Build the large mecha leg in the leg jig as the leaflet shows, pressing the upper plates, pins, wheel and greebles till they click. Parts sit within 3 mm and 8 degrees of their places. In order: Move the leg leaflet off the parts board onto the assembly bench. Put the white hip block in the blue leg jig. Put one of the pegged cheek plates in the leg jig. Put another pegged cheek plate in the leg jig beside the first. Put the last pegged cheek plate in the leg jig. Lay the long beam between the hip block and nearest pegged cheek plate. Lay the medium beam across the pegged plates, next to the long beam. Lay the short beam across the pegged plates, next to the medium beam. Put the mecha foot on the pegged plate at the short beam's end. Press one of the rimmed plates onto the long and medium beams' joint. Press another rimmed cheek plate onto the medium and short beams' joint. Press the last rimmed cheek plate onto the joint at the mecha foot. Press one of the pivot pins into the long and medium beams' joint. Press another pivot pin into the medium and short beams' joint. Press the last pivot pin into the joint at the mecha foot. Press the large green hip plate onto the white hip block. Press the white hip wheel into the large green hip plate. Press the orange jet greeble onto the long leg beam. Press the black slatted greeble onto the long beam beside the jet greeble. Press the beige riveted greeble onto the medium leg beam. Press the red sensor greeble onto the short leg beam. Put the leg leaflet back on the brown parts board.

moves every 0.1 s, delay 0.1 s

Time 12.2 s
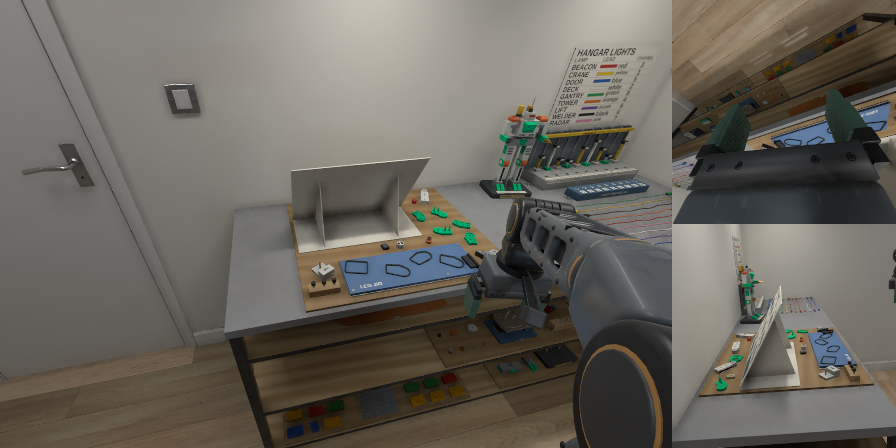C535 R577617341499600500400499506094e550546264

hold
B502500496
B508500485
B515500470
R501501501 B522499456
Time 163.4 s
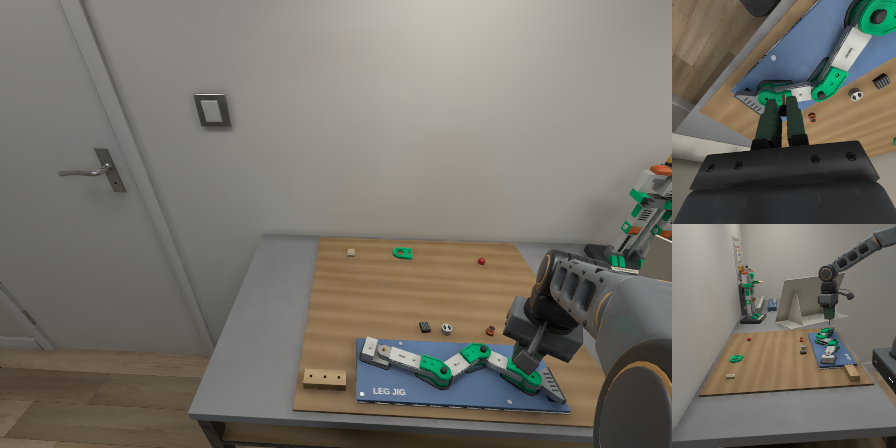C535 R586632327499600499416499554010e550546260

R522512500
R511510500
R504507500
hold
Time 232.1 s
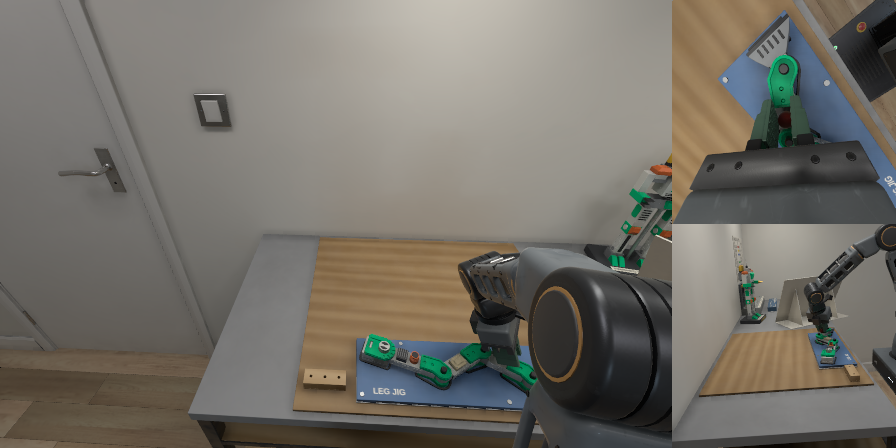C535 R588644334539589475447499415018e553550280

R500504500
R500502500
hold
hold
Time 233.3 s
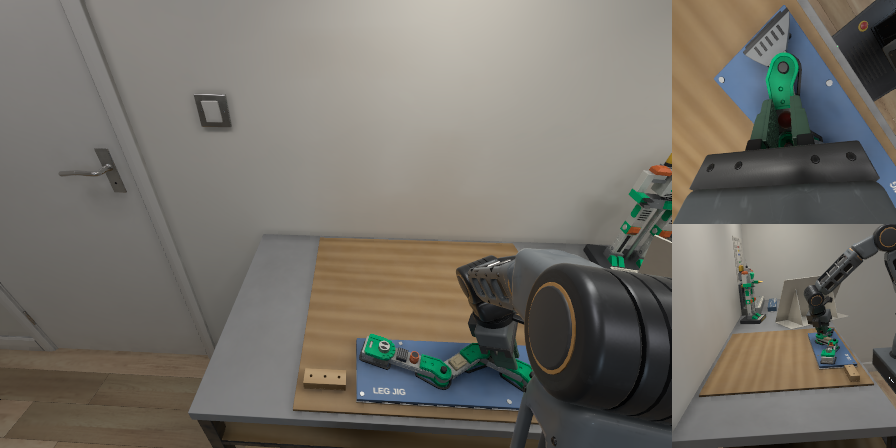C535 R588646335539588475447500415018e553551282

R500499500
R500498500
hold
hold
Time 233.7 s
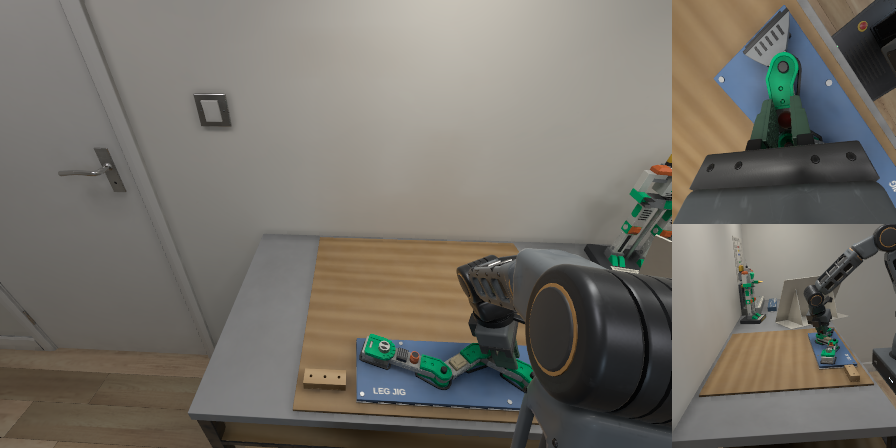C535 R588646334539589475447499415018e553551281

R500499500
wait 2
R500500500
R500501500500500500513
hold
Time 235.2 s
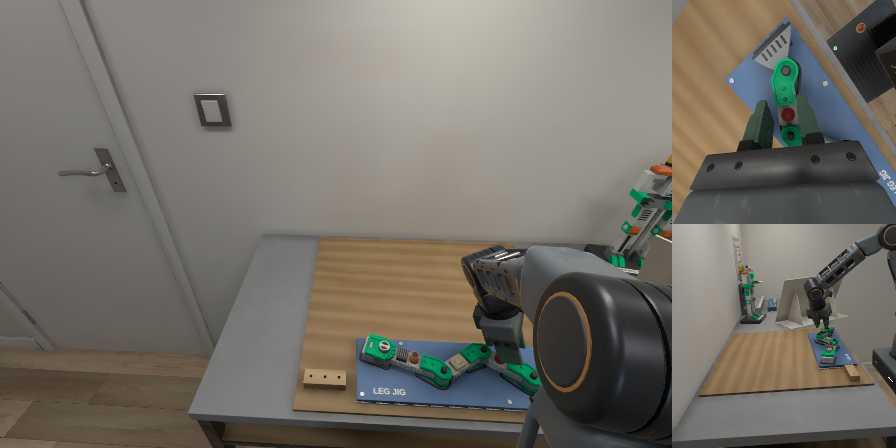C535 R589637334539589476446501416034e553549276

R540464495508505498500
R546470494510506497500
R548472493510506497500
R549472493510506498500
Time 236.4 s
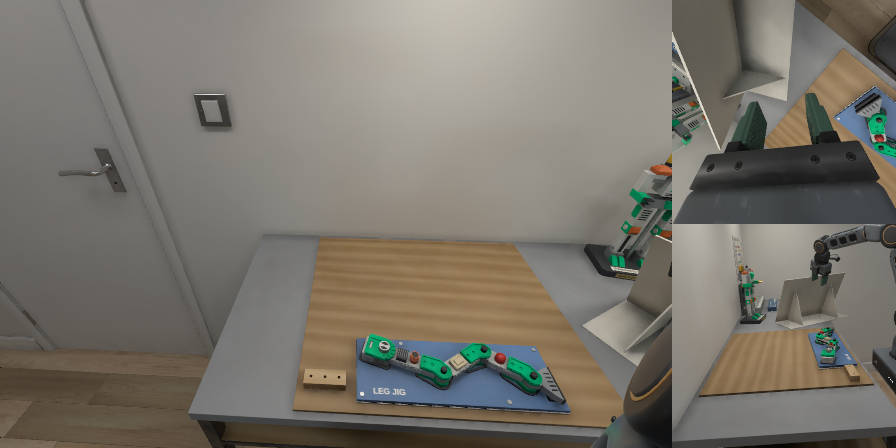C535 R648596327542590506428537441050e564549269

R550483494511506499500
R545490494510505499500
R539496494509505500500
R531501496507504500500
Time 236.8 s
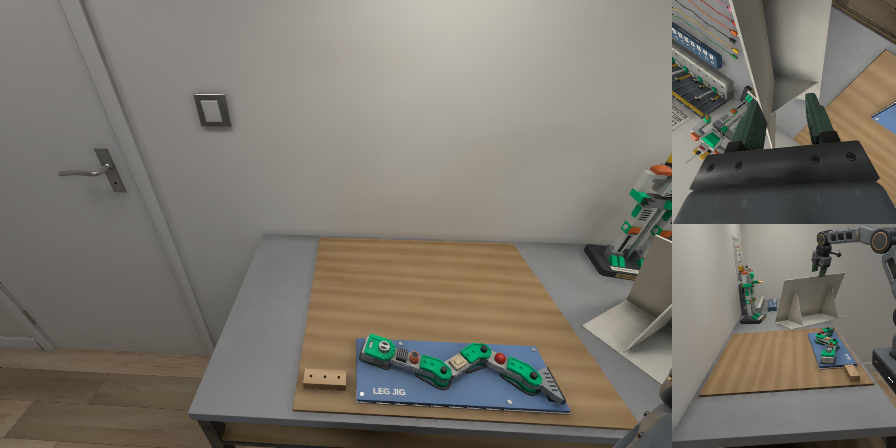C535 R669589325543589516424546454050e576554272

R523505498505503500500
R513504499503502499500
R507502499
R502500499501500500500
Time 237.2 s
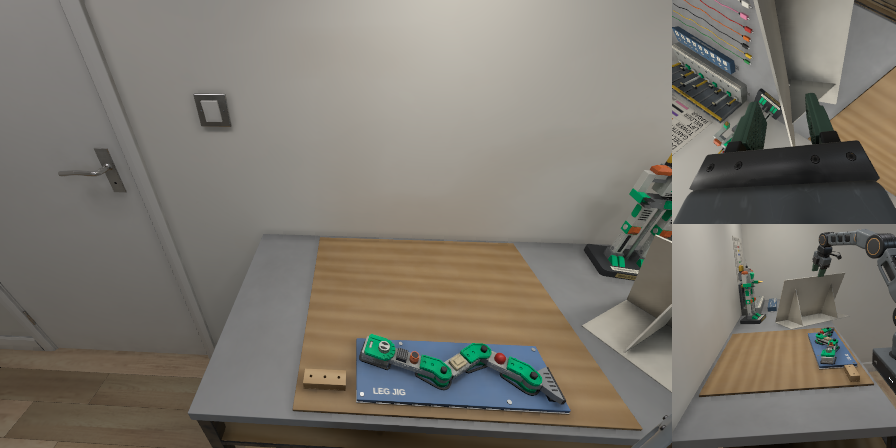C535 R680590323544587521421549462050e584558273

R501500500
hold
hold
hold
R502507502
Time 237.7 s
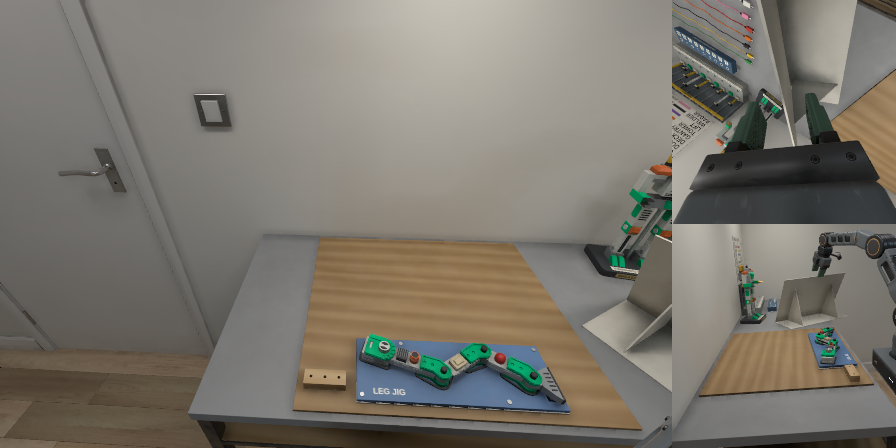C535 R681590323544587522421549462050e585558273

R505514503
R509519504
R511520505
R510520505
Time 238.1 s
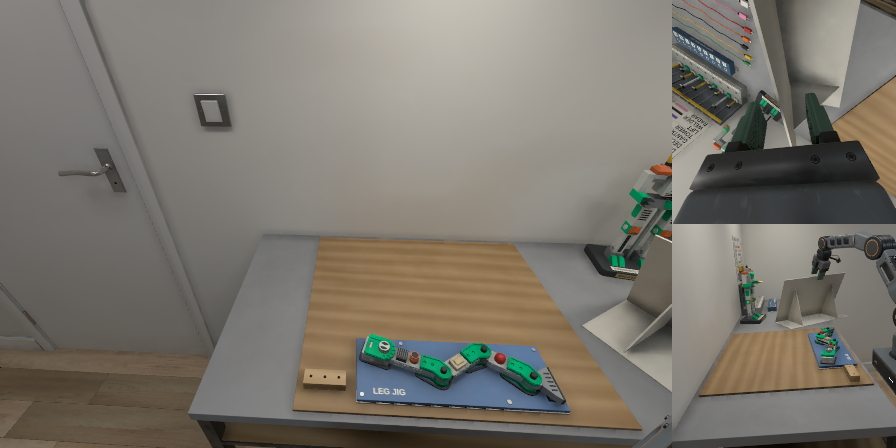C535 R683595325544587522421549462050e586559274

R508517504
R505509502
R502502501
hold
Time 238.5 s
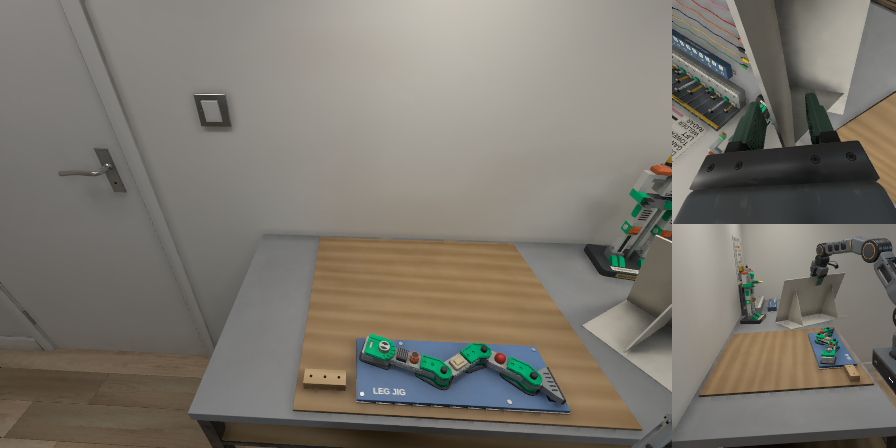C535 R686602326544587522421549462050e590562276

R499500500500500500460
R500500500500500500460
R500500500500500500460
hold
R500500500500500500460
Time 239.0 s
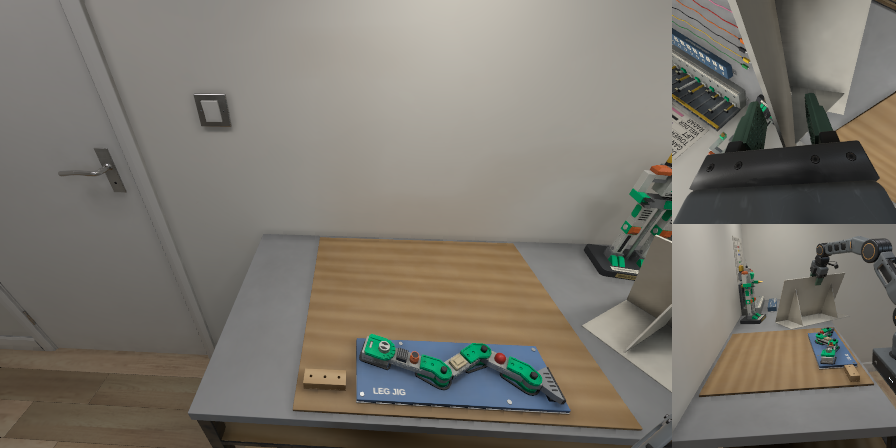C535 R686602326544587522421549462044e590562276

R500499500500500500464
R500500500
hold
hold
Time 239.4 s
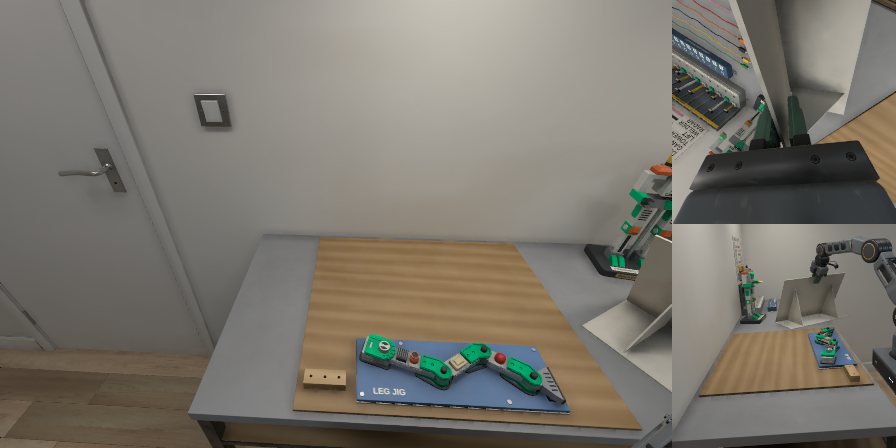C535 R686602326544587522421549462009e590562276

hold
hold
hold
R500490500
R497481502
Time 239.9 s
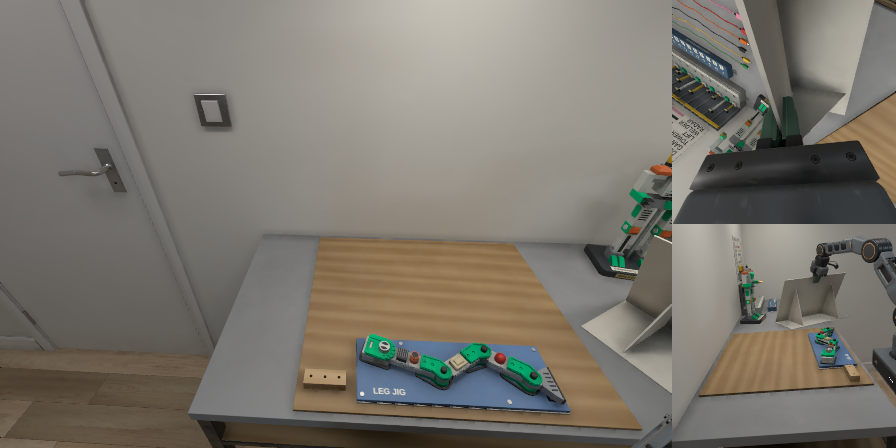C535 R686602326544587522422549463003e590562276

R483477511499495500500
R467480520499489500500
R457487526499486501500
R454494528498486502500
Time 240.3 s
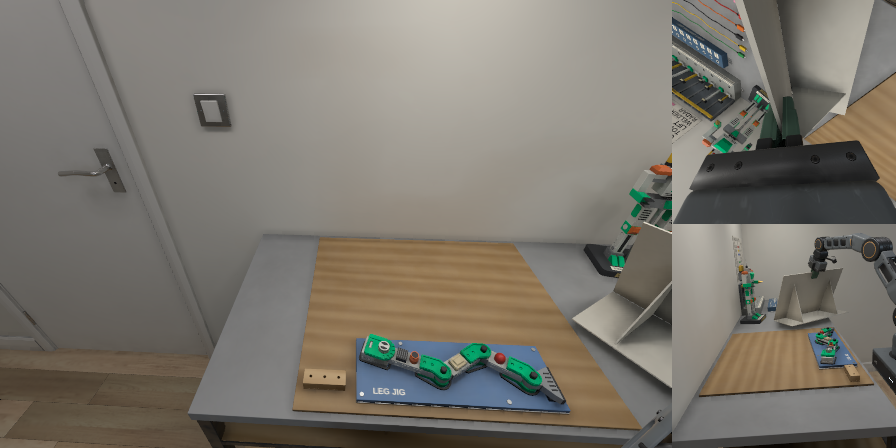C535 R679594331541588524424547455003e586560276

R453498529498485502500
R452499529499484501500
R452499528500485501500
R453498529500485501500
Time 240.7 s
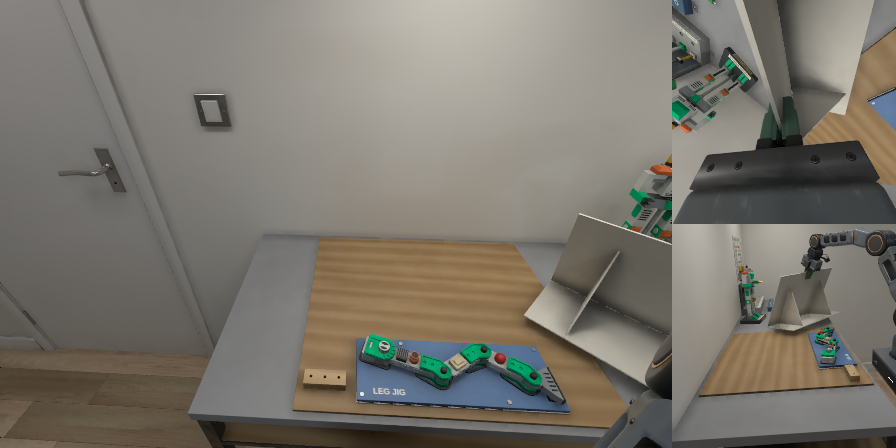C535 R658593343532590530436544437003e575554276

R453498529500485501500
R452499528500485501500
R451499527501485500500
R451498526501486500500
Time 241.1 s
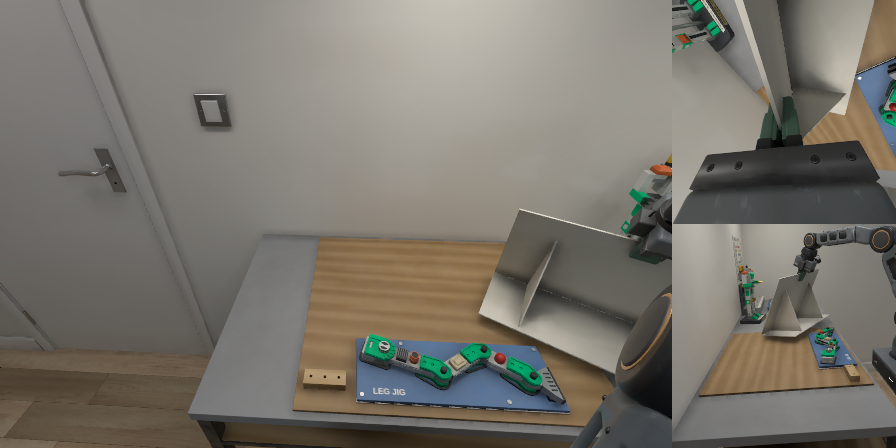C535 R636593355523591536451542424003e567552276

R450498525501487500500
R450499525502488500500
R450499523502489500500
R450498521502489500500
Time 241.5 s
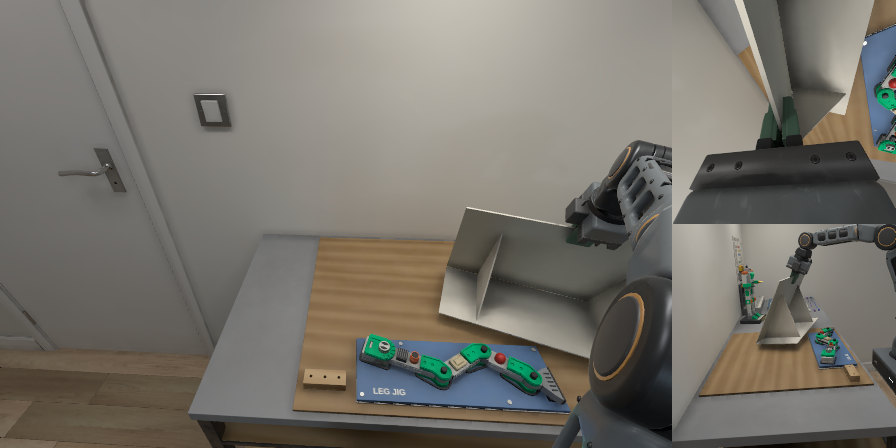C535 R614593366515590541468544416003e561550275

R448499518502491500500
R447499515502493500500
R447500513501494500500
R447500513501494500500
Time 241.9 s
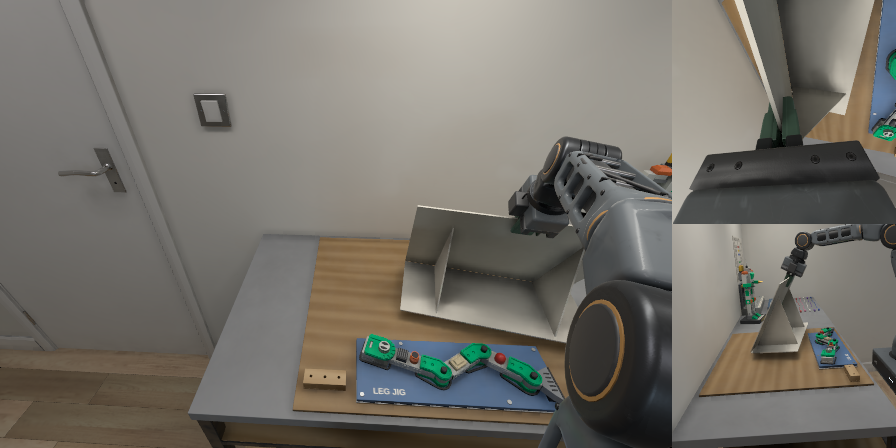C535 R591593374510589545479546414003e555548273

R447499513501494500500
R446499513501494500500
R447500513502494500500
R447500513502494500500
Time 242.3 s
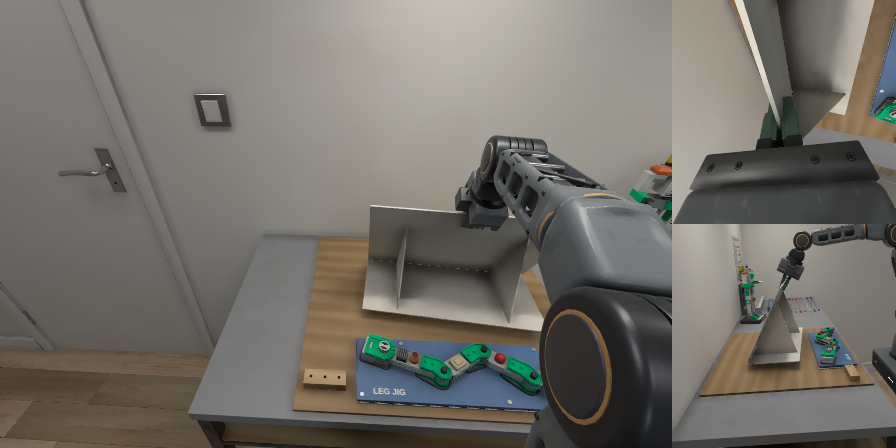C535 R568593379506588546487547412003e550548273

R451500512502495501500
R456502511502495501500
R466507508501496500500
R476511505
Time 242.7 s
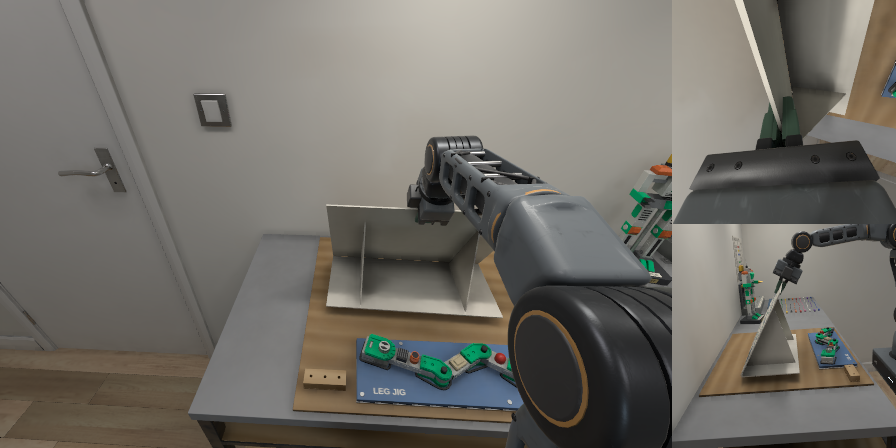C535 R546594384502587549494549413003e547549275

R488512503501499500500
R496510501
R500507499
R501504499
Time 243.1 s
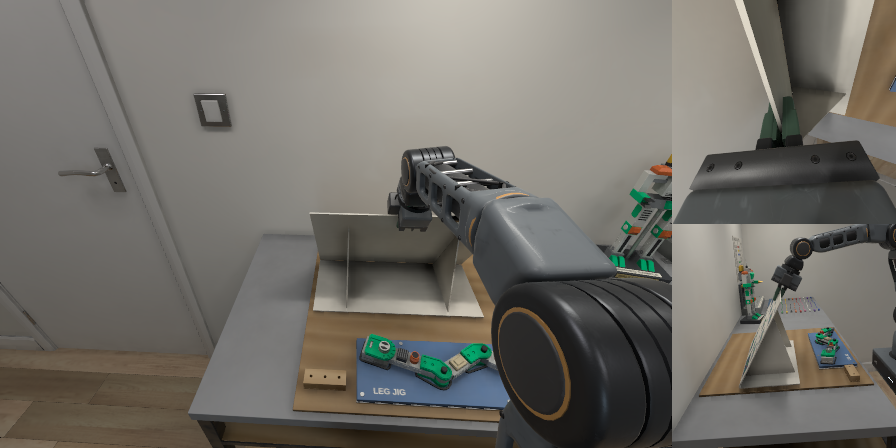C535 R539599386502587549496549413003e545549277

R501502500
hold
hold
R500501500500500500532
hold
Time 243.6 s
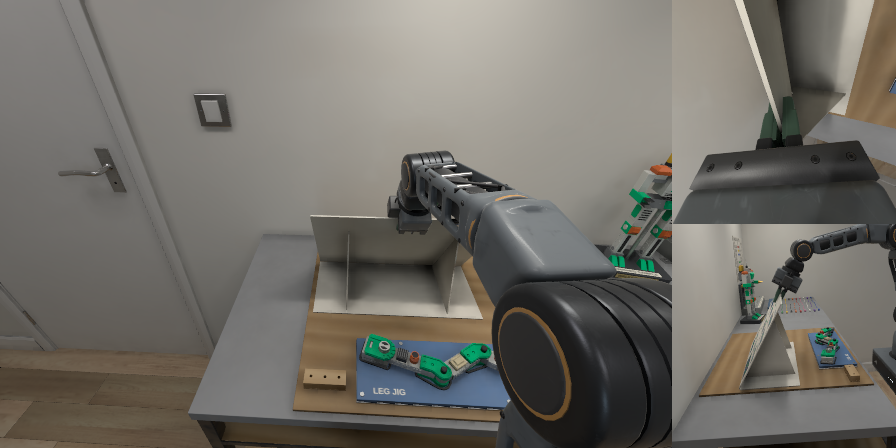C535 R539600386501587549496549413003e545549277

hold
hold
hold
hold
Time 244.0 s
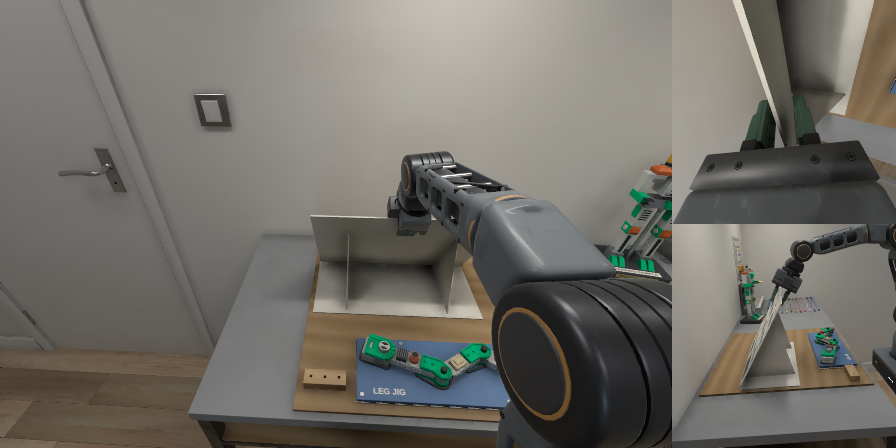C535 R539600386501587549496549413026e545549277

hold
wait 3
R500493497
R500485492
R499475484
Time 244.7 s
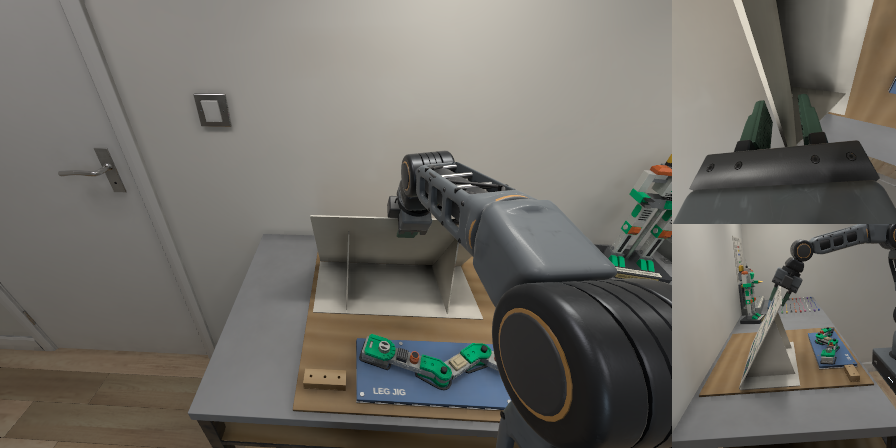C535 R539599385501587549496549413035e545549276

R499470476500500500540
R498476466500500500540
R498487460499500500540
R498493461499500500540
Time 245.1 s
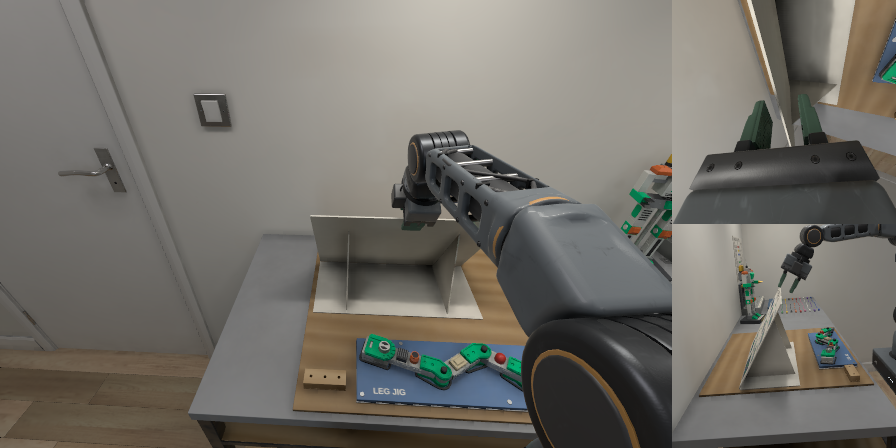C535 R539588375501587550496550413035e546546266

R498496466500500500540
R499498474500500500540
R499498481
R500499489
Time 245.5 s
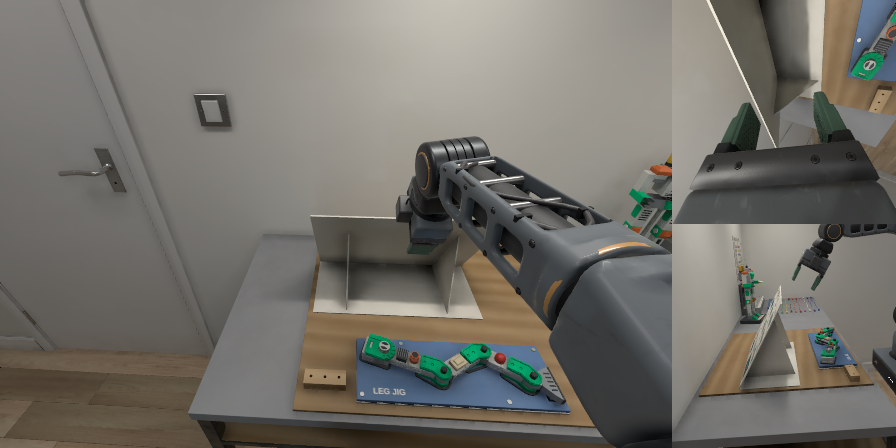C535 R538586360501587550496550414072e547546251

R500500494
R500500498
hold
hold
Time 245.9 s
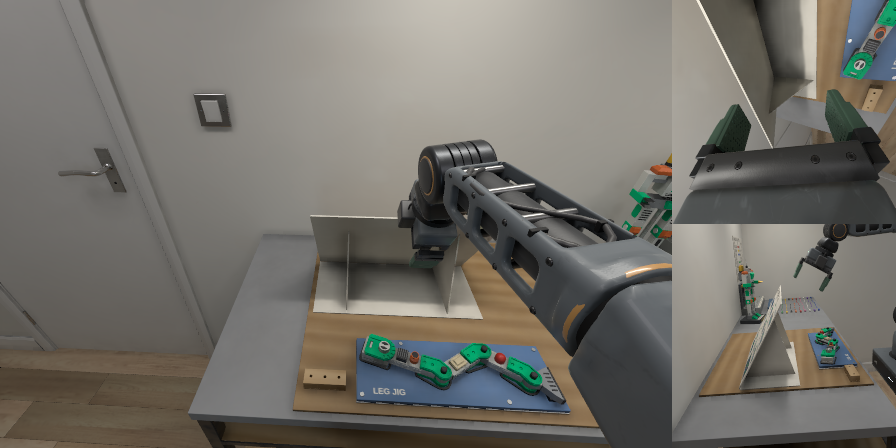C535 R538586356501587550496550413094e548546248

hold
hold
hold
hold
